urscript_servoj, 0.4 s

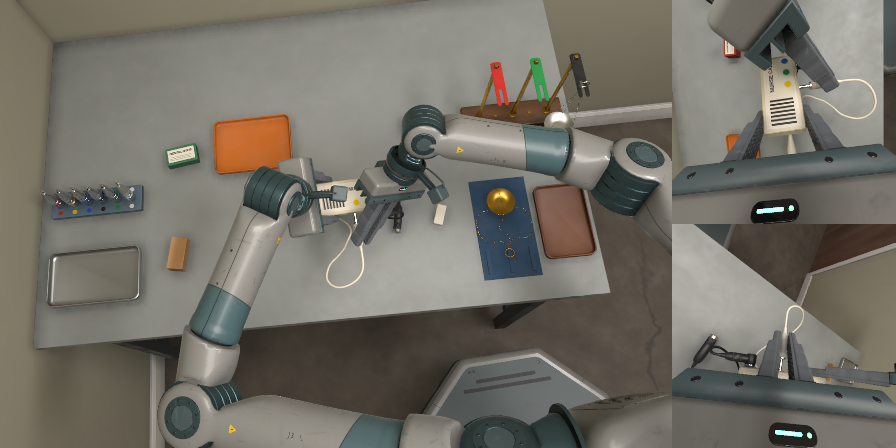R joints 73 -17 -77 59 -81 75 -127, 489 352 130, -39 48 -79, -18 80 57, 12. L joints 44 69 -35 113 -94 84 -57, 563 404 163, 25 -29 -92, -96 -1 -26, 64. Torso joints 705. Camera 169 385 1227, 31 1 -95, -16 -99 -6
servoj([1.2797, -0.2898, -1.3470, 1.0364, -1.4165, 1.3148, -2.2169]) # right
rq_move(231) # right
servoj([0.7695, 1.2120, -0.6050, 1.9650, -1.6427, 1.4589, -0.9951]) # left
rq_move(128) # left
set_torso([0.705])

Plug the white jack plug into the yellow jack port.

servoj([1.2900, -0.2940, -1.3444, 1.0077, -1.4204, 1.3151, -2.2358]) # right
rq_move(255) # right
servoj([0.7744, 1.2095, -0.6082, 1.9613, -1.6229, 1.4776, -1.0229]) # left
rq_move(148) # left
